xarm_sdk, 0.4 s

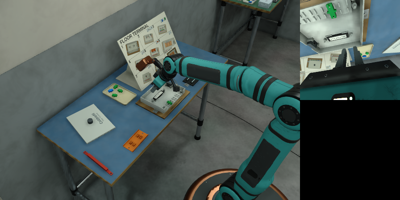R 615 -140 93, 47 -1 -88, 3 100 0, 22. Camera 47 754 1010, 40 -61 -69, -83 -55 0
arm.set_servo_cartesian([614.6, -139.9, 93.3, -179.8, 28.3, 178.6])
arm.set_gripper_position(167)

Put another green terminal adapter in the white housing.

arm.set_servo_cartesian([749.3, -114.5, 91.9, -179.9, 28.9, 181.1])
